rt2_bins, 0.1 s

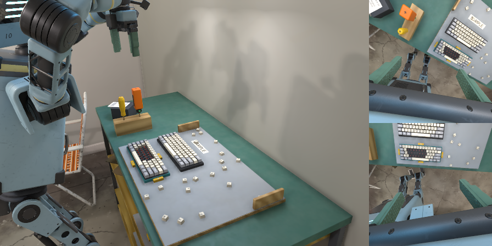R 288 -324 1356, 0 0 -100, 0 -100 0, 110. L 427 -69 1315, 0 0 -100, 0 -100 0, 110. Base. Camera -163 -1144 1516, 58 70 -43, 75 -66 -5

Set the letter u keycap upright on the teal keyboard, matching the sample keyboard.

0 128 124 127 130 128 124 0 128 128 128 128 128 128 0 128 128 128
